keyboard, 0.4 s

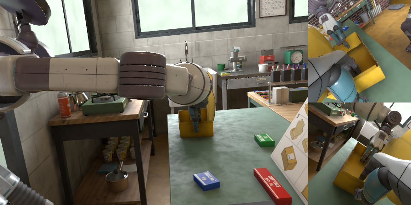R 154 409 1189, 1 100 10, 11 -10 99, 7, tips 22 41 152, 23 82 155, 9 54 88. L 171 435 1406, 1 100 4, 5 -4 100, 70, tips 21 -13 153, 30 -103 155, 6 -103 154. Base. Camera 1280, -2 23 97, 100 9 0

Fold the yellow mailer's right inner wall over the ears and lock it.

R> a1 s2 k4 j1 x7 index 0 -1 0 middle 0 0 -1 L> x1
